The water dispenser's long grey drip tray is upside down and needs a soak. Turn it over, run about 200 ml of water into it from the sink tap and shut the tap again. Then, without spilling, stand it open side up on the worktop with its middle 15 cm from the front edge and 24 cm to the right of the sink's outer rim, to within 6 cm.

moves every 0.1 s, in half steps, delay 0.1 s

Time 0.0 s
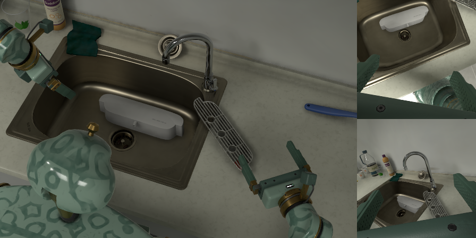C556 R548789426466507594594504534110e556842330 L428786475538590522559495419110e349780460

hold
R498502513498500499500 L506504507501504498500
R493504533493498496500 L515510516503510495500
R487506564488496493500 L525516530502518493500
R481508591483494492500 L533522540503524489500
R478510604481494491500 L539526547504528486500
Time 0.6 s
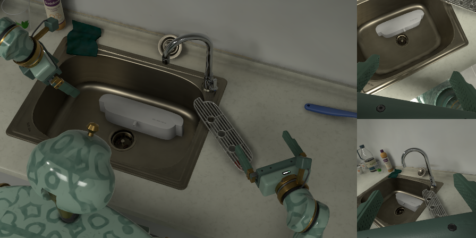C556 R546790438464517592593504536110e565832336 L433789480545587519548494413110e350784461

R477510607480494489500e564414577 L542530552506530486500
R477512607480496487500e545428597 L545530554506530484500
R479512606480496489500e523452614 L547530553506532484500
R479510606480494489500e503468626 L545530554506532484500
R477510607480494487500 L545530554506532484500
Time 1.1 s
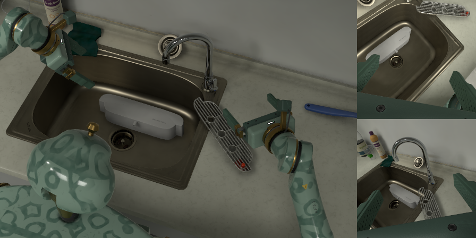C556 R542794466463536585592502539110e575816362 L444798494560580508521494402110e357793464

R477510607480496487500 L545530554506532484500
R476510605480496487500 L544530552506532484500
R476510605480494487500 L544528550506530486500
R476510605480494487500 L541526546506528486500
R479508592483496490500 L535522540505524488500
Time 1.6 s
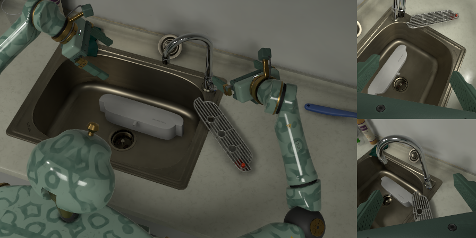C556 R537797494463556575590500544110e567806393 L456805508570571493492497400110e369798468

R483504570487498491500 L525518530504520491500
R489502541492498494500 L516508518504512493500
R496498516 L508502506
R499498502
hold
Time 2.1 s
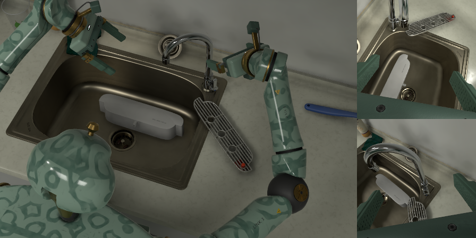C556 R535798504464562570589500545110e561799403 L460808513572568487483500402110e375798469

hold
hold
hold
R498496499 L499496498
hold
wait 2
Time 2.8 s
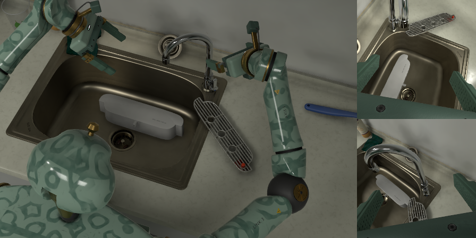C556 R535798504465562570589500545110e561799403 L460808513572568488483500401110e375798469

R500504500 L499504498
R500516500e508512500 L500516500e497512505
R501532502e515524500 L501532502498500501500e493524510
R502546501e519536501 L499546502e489538514
R502552501e520542498 L499552502e487544512
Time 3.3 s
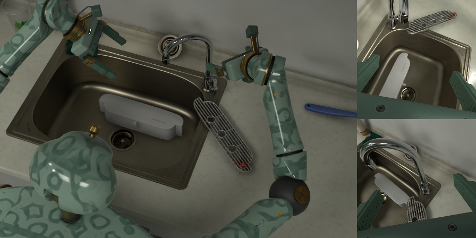C556 R535804505465562570589500545110e563804403 L460815513572568487483499401110e373803471

R499554498498500501500e518544499 L499554498e489546512
R499544498e515542502 L499544498e491542511
R500538500e516540504 L500538500500500500500e493540512
R500538500e516542504 L499538498e493542512
R499542498e518542503 L499542498e491544513
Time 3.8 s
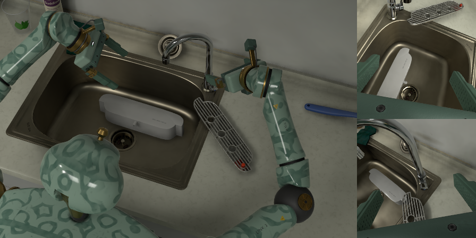C556 R535817505465562570589501545110e567815404 L460827513572568487483499401110e370815474

R499542498e518544503 L499542498e491546513
R499540498e516544504 L499540498e491546513
R499538498e516542504 L499538498e491544513
R499536498e516542504 L499536498e491542513
R499538496502500499500e518542503 L499538496e491544513
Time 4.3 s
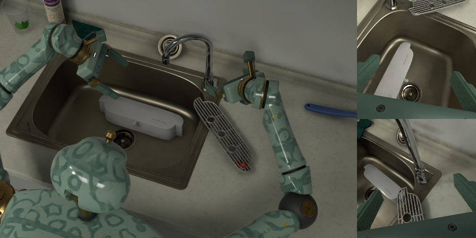C556 R535828505465562570589501545110e572827405 L460838513572568487483499401110e368826477

R499530496e518540503 L499532496e491542513
R499518496e514532506 L499520496e493534512
R499504496e509514504 L497504497502500499500
hold
hold
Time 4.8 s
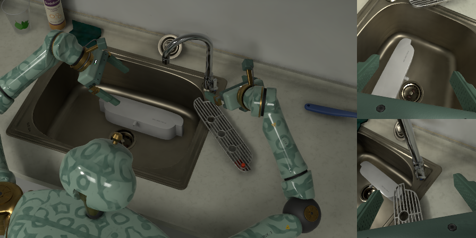C556 R535832504465562570589500545110e575832406 L460842513572568488483500401110e366833480

R499500498
hold
hold
Re506486492
Re511468486
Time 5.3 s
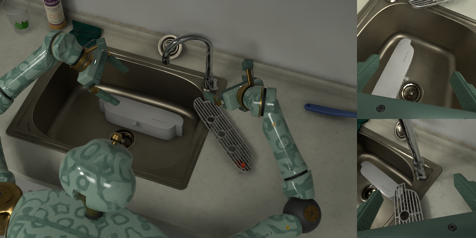C556 R534832504465562570589500545110e575831405 L460843512572568488483500401110e366833479

Re512460484
Re510460485
Re508460485
Re505470488
hold
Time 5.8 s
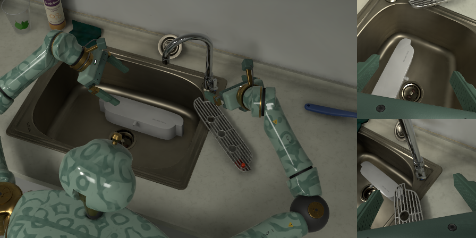C556 R535832504465562570589500545110e577823402 L460843513572568488483500401110e366833479

hold
hold
hold
hold
Le494484500
Le485462498
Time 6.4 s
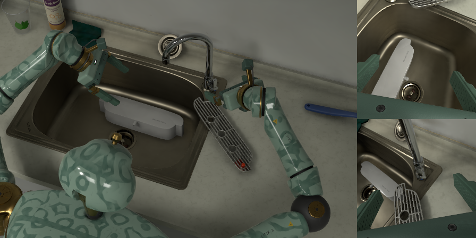C556 R535832504465562570589500545110e577821402 L460843512572568487483500401110e366833479

L499498498e482450497
Le484446496
Le488446495
Le490446493
Le491446490
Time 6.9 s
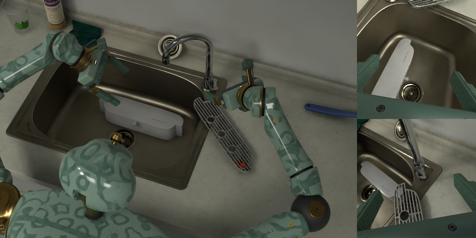C556 R535832504465562570589500545110e577821402 L460843513572568488483500401110e362818478

Le498446492
L499500498e502448493
Le504446491
Le508448491
Le510448491
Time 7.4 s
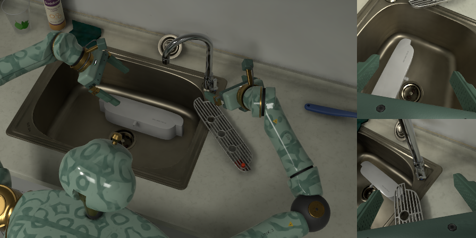C556 R535833504465562570589500545110e577821402 L460843513572568488483500401110e362807476

Re500504500 Le514448490
L498500499e518448489
Le512466492
hold
hold
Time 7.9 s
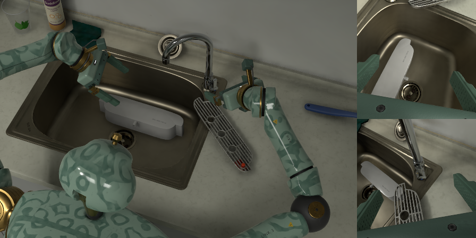C556 R535833504465562570589500545110e577822402 L460843512572568488483500401110e365795473

hold
hold
L507518504500504500494
L517538508500506500500
L529564514499508502500
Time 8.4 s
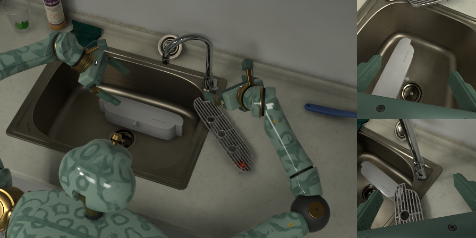C556 R535832504465562570589500545110e577822402 L461847513572568486481500402104e367797475

L536578517501512502500
L539588518501514502500
L539588520501512502500
L539588520501512502500e569554524
L537586518502512501500
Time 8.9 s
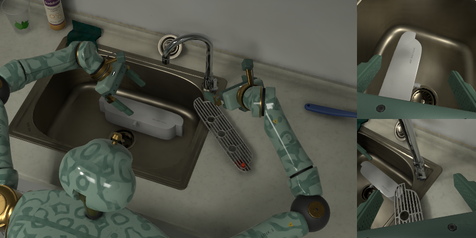C556 R535832504465562570589500545110e577822402 L471869519568570478469499405104e383811483

L532570516502510501500
L522552512501506502500
L512526505
hold
L499498498502500499500
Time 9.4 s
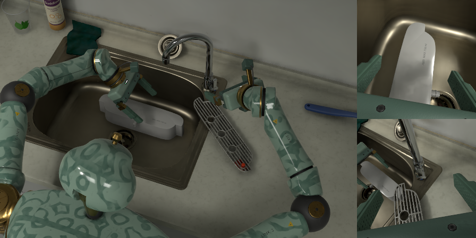C556 R535833504465562570589500545110e577822402 L476881521566571474464499407104e393819485

hold
L500498500
L500498500500500500497
L503506497
L507518496
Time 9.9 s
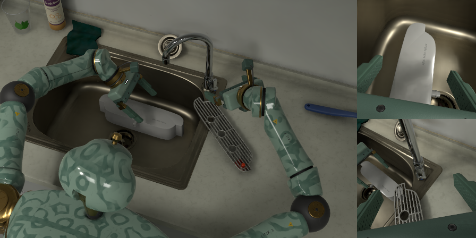C556 R535832504465562570589500545110e577822402 L476881521566571475464500407101e393820485

L513532494
L518540491
L518544491
L518544491
L515536494
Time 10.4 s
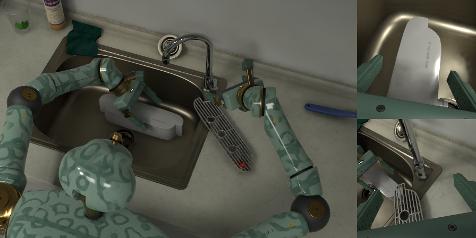C556 R535833504465562570589500545110e577822402 L480890519566571474464500407101e396825485

L511526495500498500460
L505514496500498500460
L501504498500500500460
L500500500502500499460
L500500500502500499490
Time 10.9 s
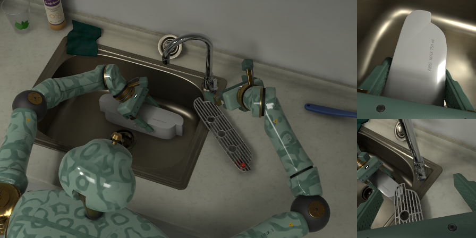C556 R535832504465562570589500545110e577822402 L482895519566571475465500406072e399829485

L500500500500500500490
L500500500500500500490
hold
hold
L499480498
L498456499
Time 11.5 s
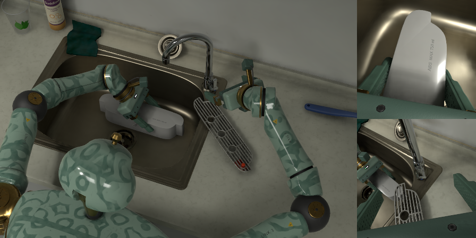C556 R535833504465562570589500545110e577822402 L482895519566571475465499406072e399829485

L496422499e484444503
L491406496
L478400496
L463404494
L450408492
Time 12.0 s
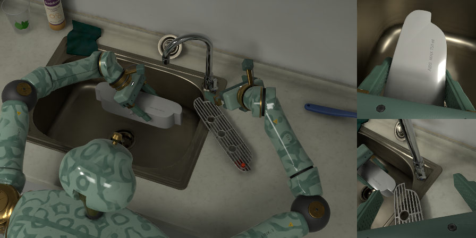C556 R535833504465562570589500545110e577822402 L479875518566571475465500406072e390813484

L443414490
L438418489e442446479
L438422489
L447436490
L460454493
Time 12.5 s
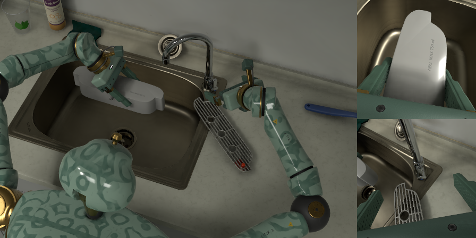C556 R535833504465562570589500545110e577822402 L464853516567570475465500406072e376801479

L480474495
hold
L499498498
hold
L499498498
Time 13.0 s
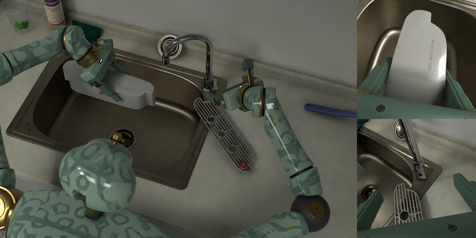C556 R535833504465562570589500545110e577822402 L461849515566570475465500406072e374799478

L504498493492496500500
L511500486479492500500
L517500480466486499500
L522500475456482500500
L523498470452482499500
L523496470452482499500e513516509
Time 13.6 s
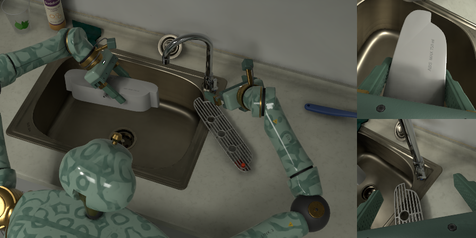C556 R535833504465562570589500545110e577822402 L465849511570562464475474407072e376803480

L522494475452482499500e510514505
L522492477451484502500e512516505
L522492477451484502500e512516507
L521490479451486502500
L520488482451486502500
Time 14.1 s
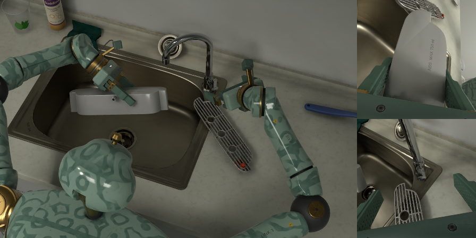C556 R535833504465562570589500545110e577822402 L470848505575546453488439422072e379806482

L518486484449488502500
L519484486449488502500
L519484488449490504500
L518484491451490504500
L515484494449492502500
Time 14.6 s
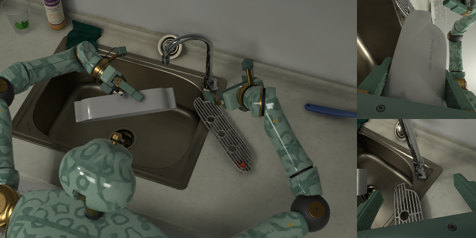C556 R535833504465562570589500545110e577822402 L475845502580523445497410457072e381812483

L513484496449492502500e512516505
L514484498449494502500
L514482498449494504500
L513482502449496502500
L510482505449496502500
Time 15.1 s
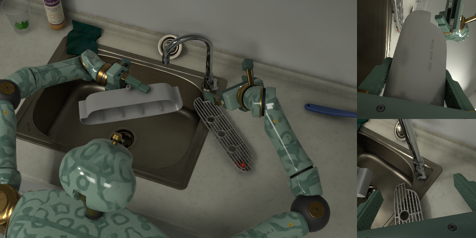C556 R535833504465562570589500545110e577822402 L480841501584498446502400507072e384818484

L509486508448498501500
L507486510448500501500e513518502
L508486512448500501500e515516502
L508486514448500501500e511516501
L505488517448502501500
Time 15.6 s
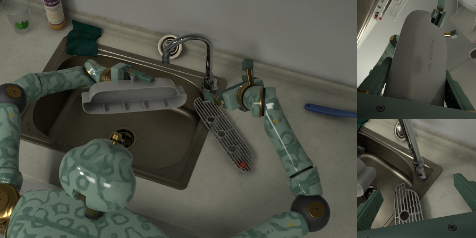C556 R535832504465562570589500545110e577822402 L482837504584474453503415552072e387823485

L504490520448502499500
L502490522449504496500
L500492523449504496500
L499496525449506496500
L498498528448506494500e510518499
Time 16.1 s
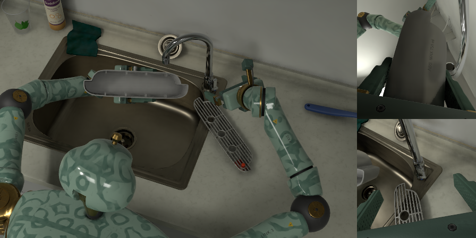C556 R535833504465562570589500545110e577822402 L483835510582453468504448585072e390829485

R498502501502500499460 L496498528450506492500e510516499
R492514515502500499460 L494500531450506492500e510518499
R484526530500500500460 L492502531452508491500
R478534538500500500470 L493504527460506493500
R482534537 L495504518471504494500
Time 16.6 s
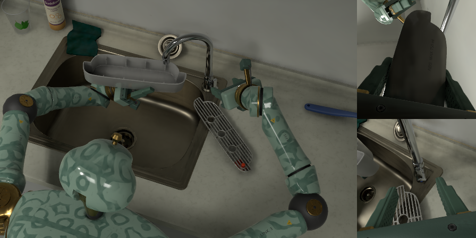C556 R533836509465562570589500545045e575824406 L482836518577437488508491599072e392834484

R488520522 L498500509484502496500
hold
hold
hold
hold
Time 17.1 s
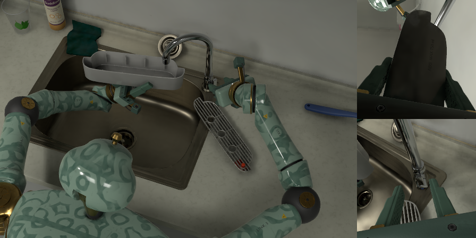C556 R531840513465562571590500545040e573825409 L481837520575434493509500600072e392835484

hold
R496506507500500500494
R493518519
R488530531
R486536537
R485532534e479510527
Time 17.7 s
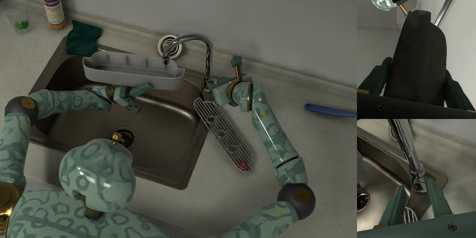C556 R529845518465562570589500545034e571827412 L481837520575434493509500600072e392835484

R490522524502500499492e485504519
R495510512
R497504503500500500474
R498500501501500498500
R498500499504500493500
